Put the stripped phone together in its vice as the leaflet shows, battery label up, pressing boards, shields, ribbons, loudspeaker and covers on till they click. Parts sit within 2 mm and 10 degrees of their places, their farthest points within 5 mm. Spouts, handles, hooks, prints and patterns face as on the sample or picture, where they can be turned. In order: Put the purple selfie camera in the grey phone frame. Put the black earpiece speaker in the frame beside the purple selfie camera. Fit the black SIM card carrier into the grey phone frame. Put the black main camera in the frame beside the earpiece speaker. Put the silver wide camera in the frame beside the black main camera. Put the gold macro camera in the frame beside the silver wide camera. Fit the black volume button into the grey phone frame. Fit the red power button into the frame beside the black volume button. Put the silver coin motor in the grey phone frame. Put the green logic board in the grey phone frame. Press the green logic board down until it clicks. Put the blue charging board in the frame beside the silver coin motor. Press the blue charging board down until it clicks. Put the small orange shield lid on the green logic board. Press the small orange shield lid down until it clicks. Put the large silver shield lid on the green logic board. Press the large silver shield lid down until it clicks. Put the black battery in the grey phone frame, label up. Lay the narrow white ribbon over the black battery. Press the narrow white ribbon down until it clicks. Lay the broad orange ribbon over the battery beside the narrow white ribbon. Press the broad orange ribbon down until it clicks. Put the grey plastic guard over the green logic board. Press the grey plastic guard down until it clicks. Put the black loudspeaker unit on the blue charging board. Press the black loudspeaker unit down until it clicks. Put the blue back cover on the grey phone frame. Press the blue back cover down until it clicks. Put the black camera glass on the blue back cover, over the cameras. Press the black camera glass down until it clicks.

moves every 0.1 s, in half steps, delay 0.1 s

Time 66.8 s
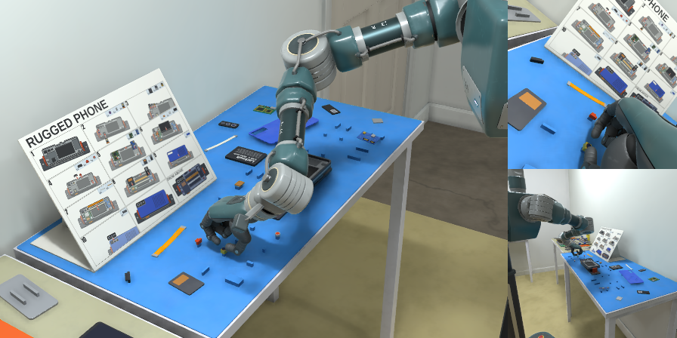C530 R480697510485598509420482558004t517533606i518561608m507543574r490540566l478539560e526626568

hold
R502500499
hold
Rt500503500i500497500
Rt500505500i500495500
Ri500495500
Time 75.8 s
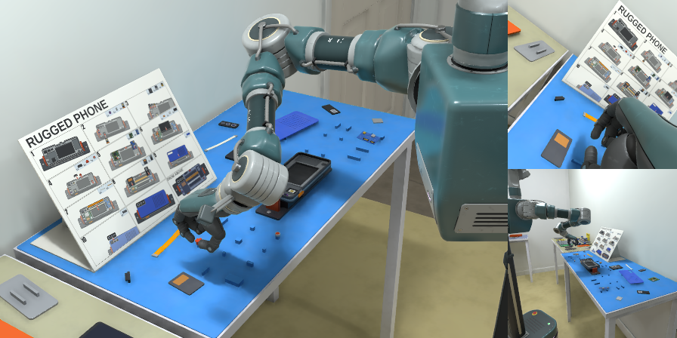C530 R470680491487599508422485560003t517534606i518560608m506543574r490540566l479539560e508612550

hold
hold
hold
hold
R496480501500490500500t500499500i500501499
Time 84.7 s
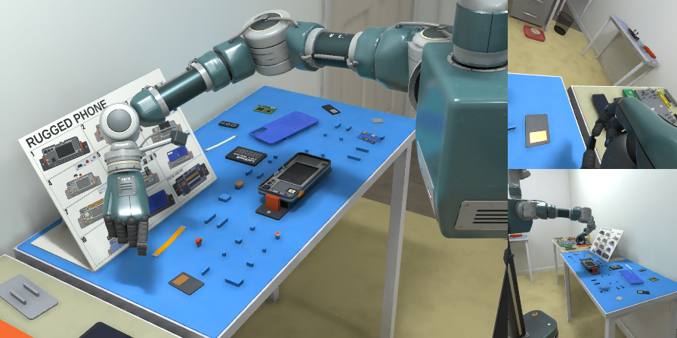C530 R446680491499600493518493402011t518529606i518564608m506545563r490543556l478542551e507610551

B489471500
B487466499
B486462499
B484457500
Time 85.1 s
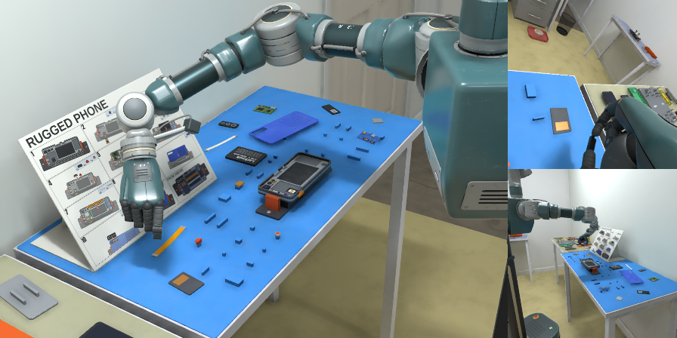C530 R452680503499600493517493402011t518529606i518564608m506545563r490543556l478542551e513610563

B483453500
B482450500
B481448499
B480447499
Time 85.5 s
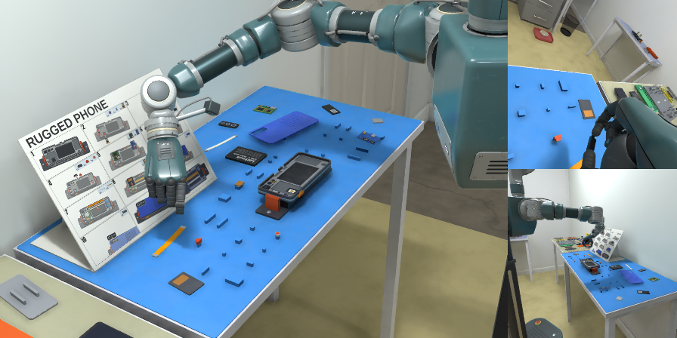C530 R460680523499600493517493402011t518529606i518564608m506545563r490543556l478542551e521610582

B480446499
B480446500
B481446500
B481448500
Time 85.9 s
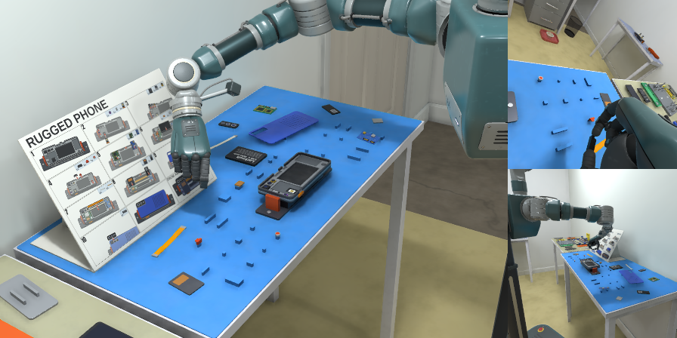C530 R470680546499600493517493402011t518529606i518564608m506545563r490543556l478542551e531610604

B482451499
B483454500
B485458500
B486463500
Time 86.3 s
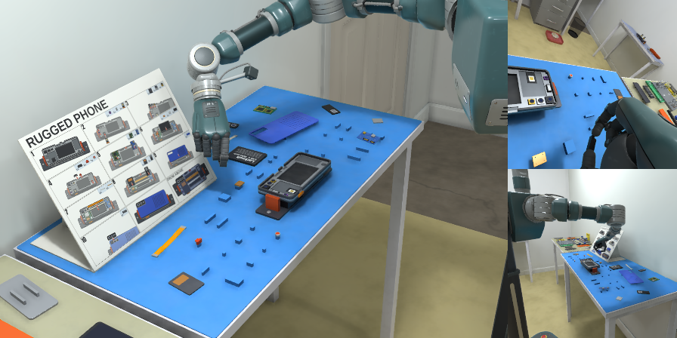C530 R479680566499600493517493402011t518529606i518564608m506545563r490543556l478542551e540610625

B488468499
B490473500
B492479500
B495485500
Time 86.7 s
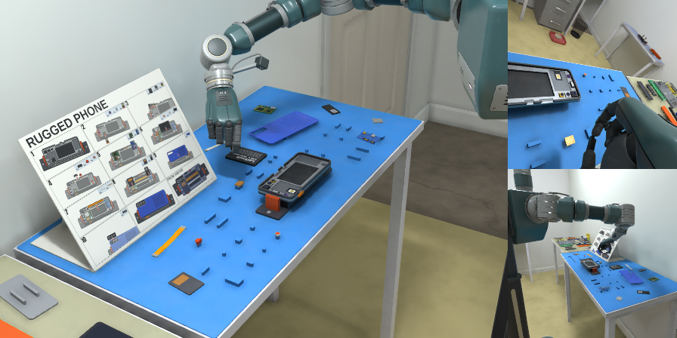C530 R484680579499600493517493402011t518529606i518564608m506545563r490543556l478542551e546610639

B497492500
hold
hold
hold
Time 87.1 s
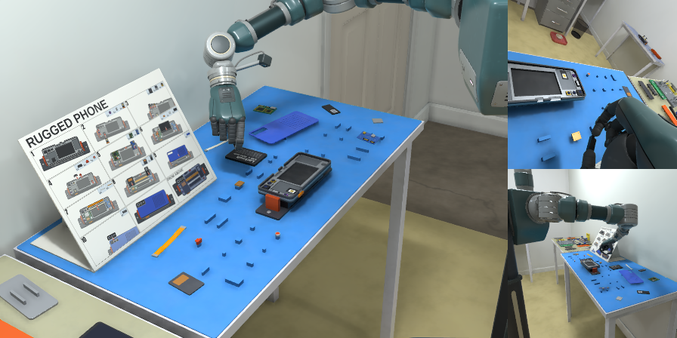C530 R485680582499600493517493402011t518529606i518564608m506545563r490543556l478542551e547610643

hold
hold
R511478492500508500500
R524458485500520500500
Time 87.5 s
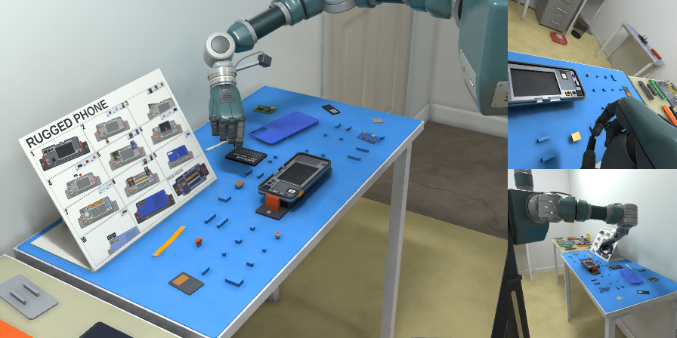C530 R485680582499600493517493402011t518529606i518564608m506545563r490543556l478542551e547610643

R543470477503540500500
R557498470504558499500e550464550
R562510466502562499500
R557508467500558500500
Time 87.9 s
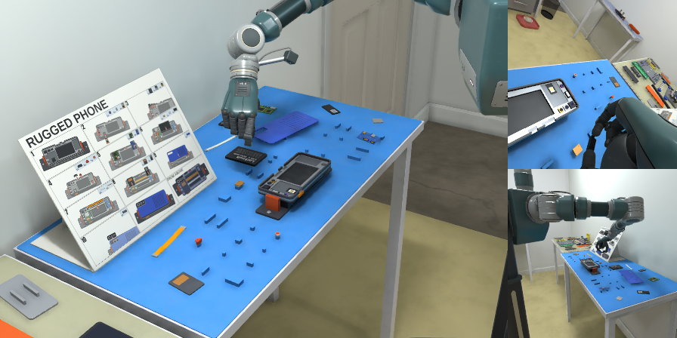C530 R495675577497600496484495401011t518529606i518564608m506545563r490543556l478542551e555604652

R548512471500552500500e512440506
R537516476500540500500
R532522483500532500500e490458485
R532526483500528497500e493490493
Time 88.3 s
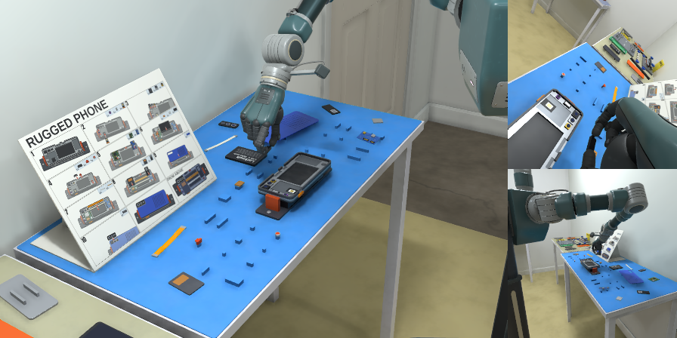C530 R504678572496600496453495412011t518529606i518564608m506545563r490543556l478542551e558592654

R528530485499522498500e500524503
R516546488500514500500e505558511
R507552495
R503534498
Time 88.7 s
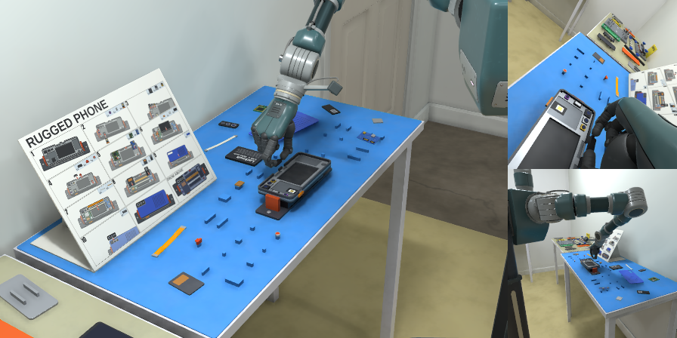C530 R509686570497600496442495419011t518529606i518564608m506545563r490543556l478542551e558596654

hold
hold
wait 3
R499500498
hold
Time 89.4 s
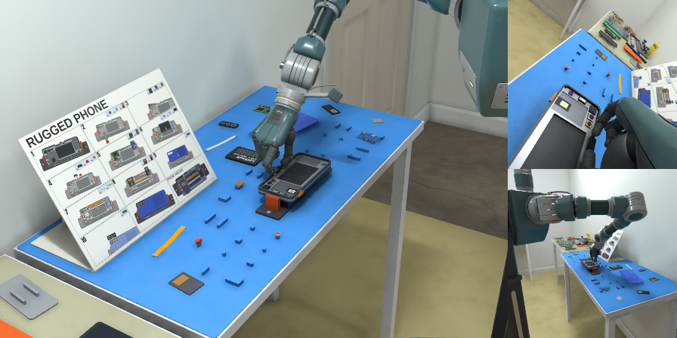C530 R508689570496600496442495419011t518529606i518564608m506545563r490543556l478542551e558600654

hold
hold
R502504496498500501500
R502508496497498500500
R502512499
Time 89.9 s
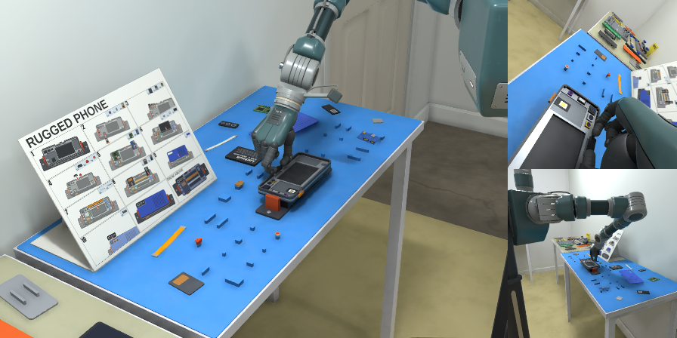C530 R508689569496600496442494419011t518529606i518564608m506545563r490543556l478542551e558600654

R500510500
R500506500
hold
hold
R502502499t500502499i501497498
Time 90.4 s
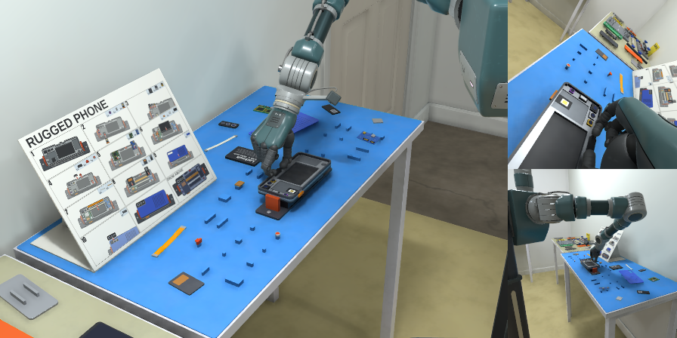C530 R508690570497600495442494419011t518529606i518564608m506545563r490543556l478542551e557601653

Rt501500500i500499500
Rt500499500i500501500
Rt500498500i500502500
Rt499497500
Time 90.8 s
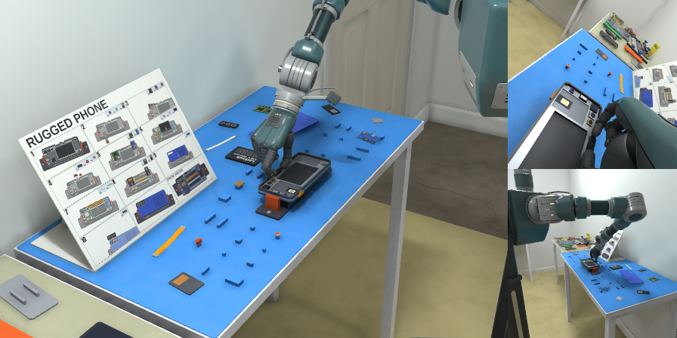C530 R508690570497600495442494419012t518528606i518565608m506545563r490543556l478542551e557601653

Rt499499500i499502500m500499505r500498504l500499504
R500492497m500500506l500499503
R502478496m500500506r500498506l501498505
R503474498m500499505r500499504l501499504e511492509
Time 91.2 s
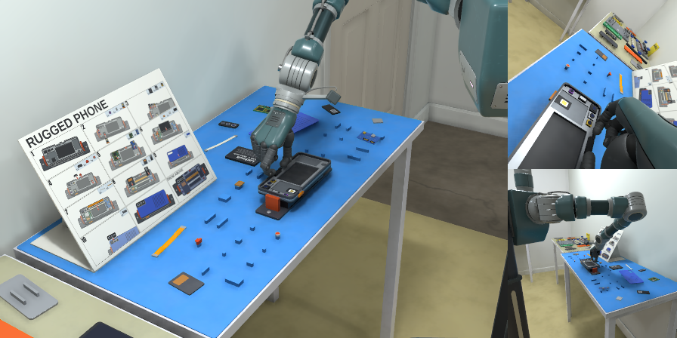C530 R508689570497600495442494419014t517526607i517567608m506545568r490541559l478541554e557600653

R503486498i500500499m500499504r500499504l501499504e506496505
Rm500499503r500500502e500498500
Rm500500502r500500502l500500502
Rr500500502
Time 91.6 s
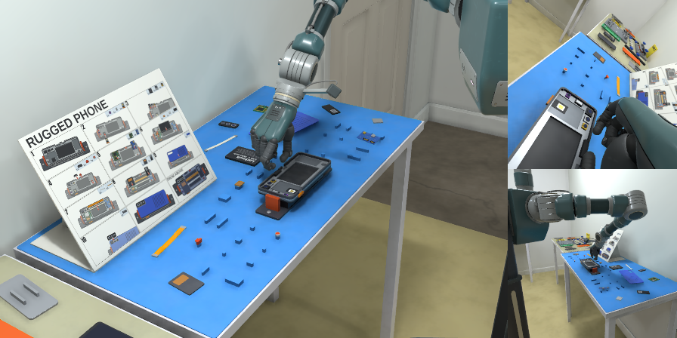C530 R508686570497600495442494419014t517527606i517567608m506543573r490540564l479539558e558599654

Rm500500501l500500501
R501496494t500503500i500497500
R492478486t500503499i500498499
R479464471t500508497i501493497m500500498r500500498l500500498
R460470447t500501500i500500501m500501500r500500501l500500501
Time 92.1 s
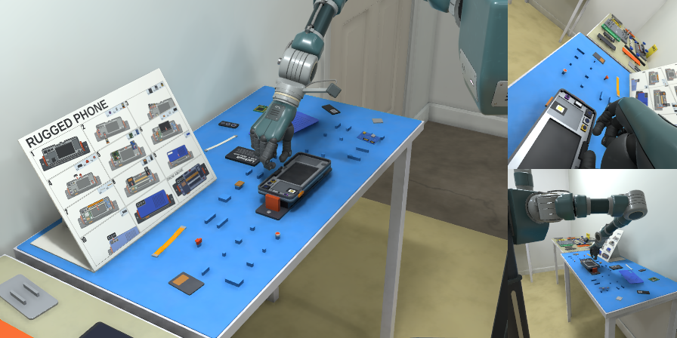C530 R507685569497600495442494419011t517529606i517565607m506543574r490540566l479539559e558598654

R446486428t501504499i501495499m500500499r500500499l500500499
R440498418t500498502i500501502m500500501r500500501l500500501
R438500416500500503500t500501499i500497499e437502422
R438500416t500498501i500502501m500500501
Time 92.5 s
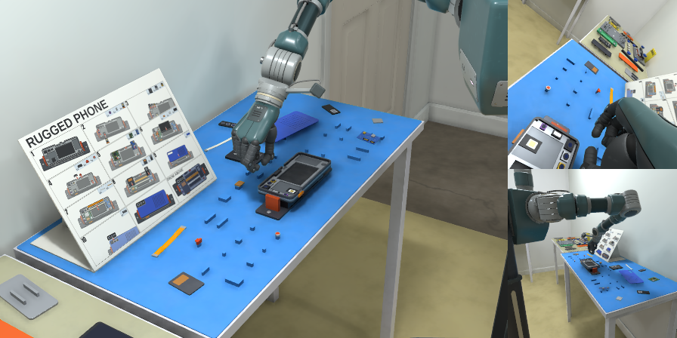C530 R497681555497600495442495418005t518533605i518562607m506543573r490540565l478539559e546597642

R437500417i500502501
R437498417
R440502418498502501500
R440502418e466520417
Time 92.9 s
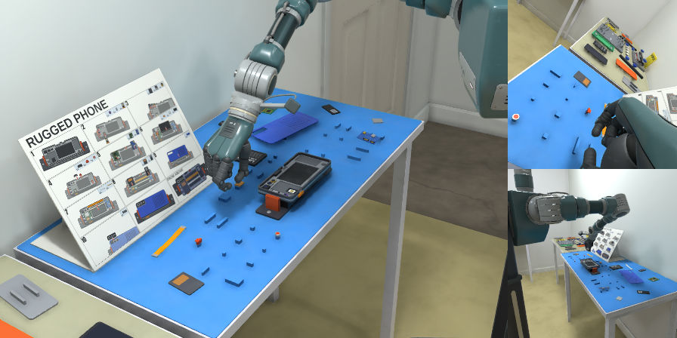C530 R483680538496600495442494418008t518531606i518564608m506543574r490540566l478539560e535598625

R439508421500500503500e471528413
R448534434e480546423
R463564450500500503500e488562435
R479570471e495558452
